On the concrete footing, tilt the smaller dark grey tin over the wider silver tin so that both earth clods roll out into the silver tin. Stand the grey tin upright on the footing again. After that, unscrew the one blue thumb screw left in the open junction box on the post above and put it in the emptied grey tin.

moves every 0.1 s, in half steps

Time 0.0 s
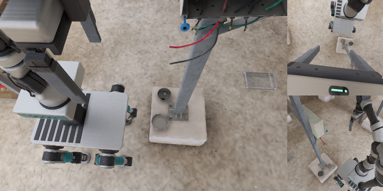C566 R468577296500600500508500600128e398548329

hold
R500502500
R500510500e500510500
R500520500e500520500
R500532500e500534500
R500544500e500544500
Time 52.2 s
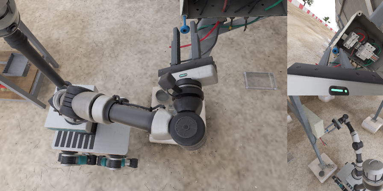C566 R521596339506500600593463495035e442630299

R500500500508500655500
R500500500509500654500
R500500500509500637500
R500500500503500554500
R500500500498500460479
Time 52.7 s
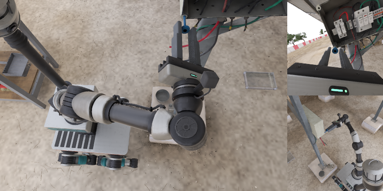C566 R521596339506500600590543495035e442630299

R500500500494500387500
R500500500493500356500
R500500500492500347500
R500500500491500346500
R500500500492500345500
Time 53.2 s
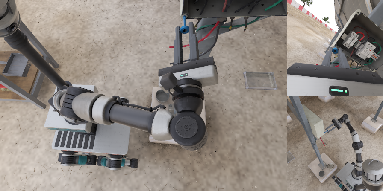C566 R521596339506500600584446495024e442631299

R499500499492500345500
R499500499492500345500e502500504
R499500499491500346500
R497500500491500346500
R497502500491500346500
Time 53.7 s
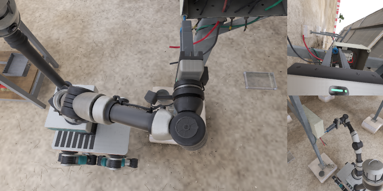C566 R522596339506500600487401501024e443631299

R497502500491500346500
R497502500491498346500
R497502500491498346500
R499504499491498346500
R499504499491500346500
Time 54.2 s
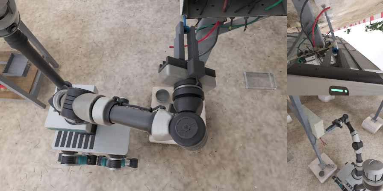C566 R521596339506500600405468505024e443631298

R499504499491500346500
R499504499491500346500
R500504497491500346500
R500504497491500346500
R501504496492500345500
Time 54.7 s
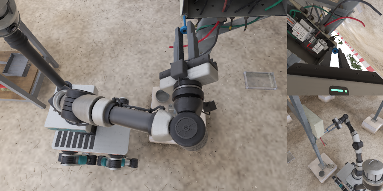C566 R521596339505500600430572504024e442631297

R501504496492500345500
R501504493492502353500
R503502494495502395500
R503502494497502444500
hold
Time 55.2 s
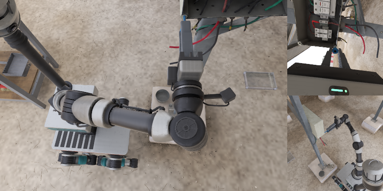C566 R521596339505500600502600500024e442632296

hold
hold
hold
R503502497503500551511e502496507
R503502500504500600500
R500500503507500638500
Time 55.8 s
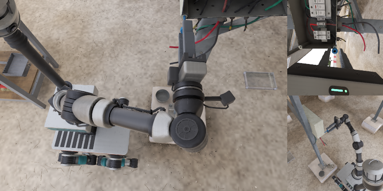C566 R521596339505500600481598501035e443631297

R499498504508500650500
R499500501508500653500
R500500500508500655500
R500500500508500655500
R500500500508500655500
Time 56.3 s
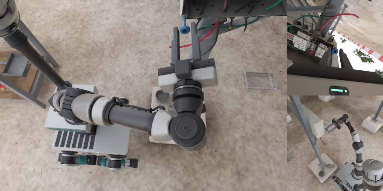C566 R521596339506500600404527506035e442631298

R500500500508500655500
R500502500508500655500
R500500500508500655500
R500500500508500653500
R500500500508500653500
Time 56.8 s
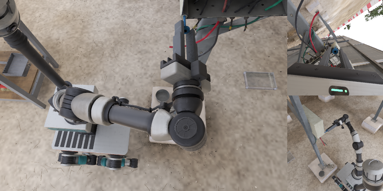C566 R521596339506500600434425504035e442630298

R500500500509500654500
R500500500509500654500
R500500500508500655500
R500500500508500655500
R500500500508500655500
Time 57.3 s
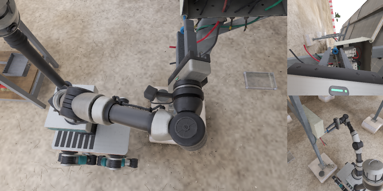C566 R521596339506501600539408498035e442631298

R500500500509500654500
R500500500509500654500
R501500499509500654500
R500500500508500655500
R500500500508500655500
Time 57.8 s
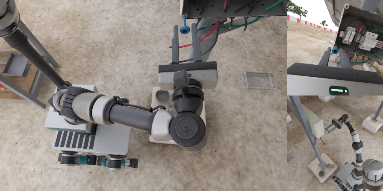C566 R521596339505500600600495495035e443631298

R500500500507500638500
R500500500504500555500
R500500500499500459480
R500500500494500387500
R500500500493500356500e503500506
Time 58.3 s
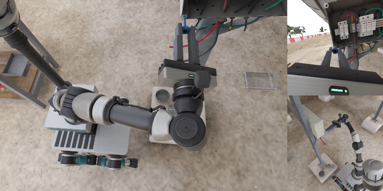C566 R521596339505500600598520495024e442631298

R500500500492500347500
R500500500491500346500
R500500500492500345500
R499500499492500345500
R499500499492500345500
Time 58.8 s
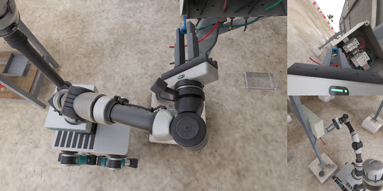C566 R521596339505500600561421497024e443631299

R499500499493500346500
R499500499493500346500
R497502500493500346500
R497502500492500345500
R497502500491500346500
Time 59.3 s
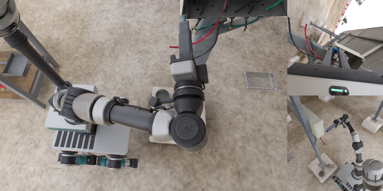C566 R522596339506499600455411502024e442631298

R497502500491500346500
R499504499491500346500
R499504499491500346500
R499504499491500346500
R499504499491500346500
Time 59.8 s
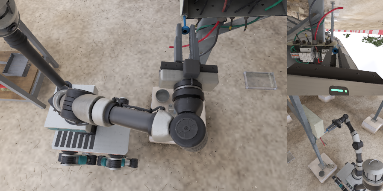C566 R521596339506499600400502506024e442631297

R500504497491500346500
R500504497491500346500
R501504496492500345500e501502501
R501504496492500345500
R501502493492502353500
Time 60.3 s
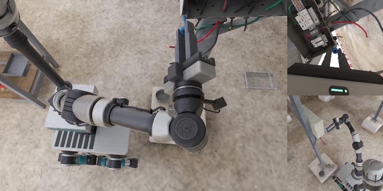C566 R521596339505500600459591502024e443632297

R503502494495502395500
hold
R503502494499500480500
hold
hold
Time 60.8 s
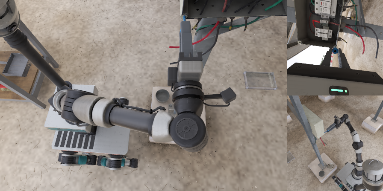C566 R521596339505500600504600500024e443632297

hold
R503502497503502551511
R501502499505502602500
R499500501507500638500
R499498504508500650500
